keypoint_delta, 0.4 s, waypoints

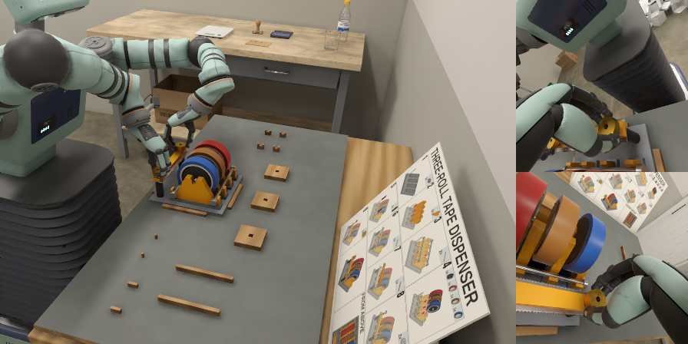R -212 521 802, 0 100 0, 69 0 -72, 20, tips 12 22 104, 20 54 105, 5 56 106. L -180 521 930, 0 100 1, 97 -1 25, 21, tips 13 -22 104, 21 -56 105, 5 -56 105. Base. Camera 621, 3 54 84, 100 -5 0

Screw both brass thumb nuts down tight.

R500500501482500483514501516t499496500i500503500m500503500 L499500499493500522508501479t500503500i500497500m500497500 B500500500
